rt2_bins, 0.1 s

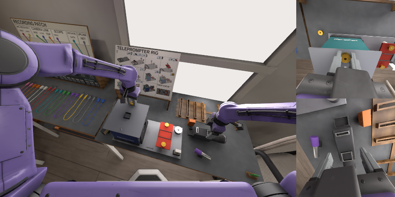R 376 -356 913, 0 1 -100, 97 -25 -1, 76. L 503 92 1015, 0 0 -100, -37 -93 0, 24. Base. Head 0 52. Camera 126 0 1529, 62 0 -78, 0 -100 0

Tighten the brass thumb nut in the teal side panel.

0 128 128 128 128 128 128 49 128 128 128 129 128 86 255 128 128 128 128 128
